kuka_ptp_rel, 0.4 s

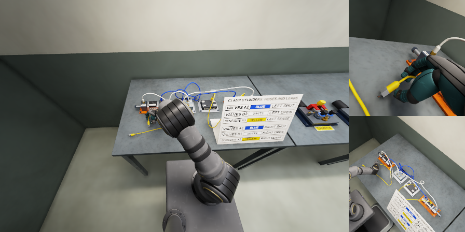R joints -50 42 -28 110 -63 -38 80, 464 298 885, -10 34 -93, 81 57 12, 28, tips 13 19 105, 20 60 106, 5 60 105. Torso joints 581. Base. Camera 13 155 1544, 59 -3 -81, -6 -100 0

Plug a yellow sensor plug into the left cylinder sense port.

PTP_REL {A1 -0.29, A2 -4.62, A3 -0.28, A4 0.68, A5 -5.95, A6 1.96, A7 4.98}
GRIP(28.1)
